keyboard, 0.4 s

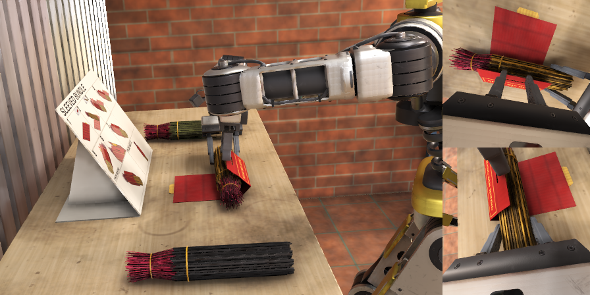R -15 513 1290, 4 78 -63, -100 0 -6, 57. L -10 452 1185, -12 99 0, -6 0 100, 40. Base. Camera 544, -2 35 94, 100 5 0

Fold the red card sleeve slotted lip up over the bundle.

R> x27 L> d44 f16 w3 l1
